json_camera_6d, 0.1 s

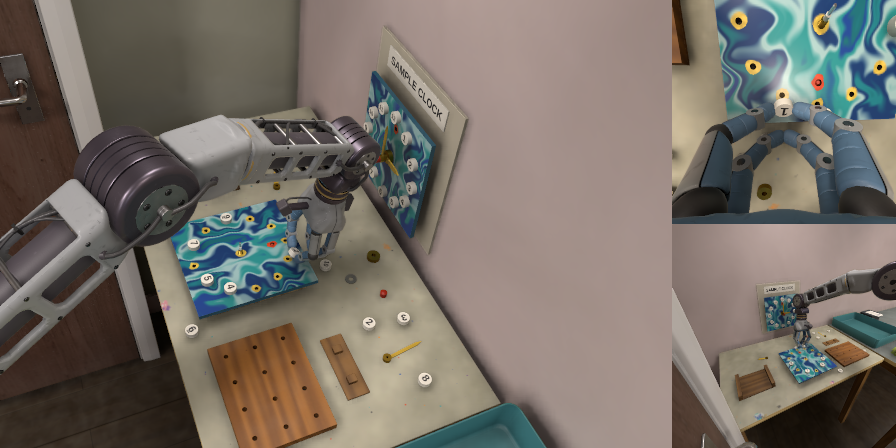R -57 46 1152, -31 66 68, -42 -74 53, 17, tips 19 -16 146, 18 17 146, -18 5 146, -18 -6 146. Base. Camera 1723, 7 -68 -73
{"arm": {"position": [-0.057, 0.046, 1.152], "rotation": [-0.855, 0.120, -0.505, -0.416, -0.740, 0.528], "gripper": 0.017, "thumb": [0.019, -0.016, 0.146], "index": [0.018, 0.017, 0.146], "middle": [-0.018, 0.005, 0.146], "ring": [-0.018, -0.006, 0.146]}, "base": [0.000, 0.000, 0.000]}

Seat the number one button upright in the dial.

{"arm": {"position": [-0.058, 0.037, 1.140], "rotation": [-0.883, 0.220, -0.415, -0.431, -0.731, 0.529], "gripper": 0.002, "thumb": [0.019, -0.006, 0.142], "index": [0.018, 0.002, 0.140], "middle": [-0.018, -0.013, 0.137], "ring": [-0.018, 0.011, 0.138]}, "base": [0.000, 0.000, 0.000]}
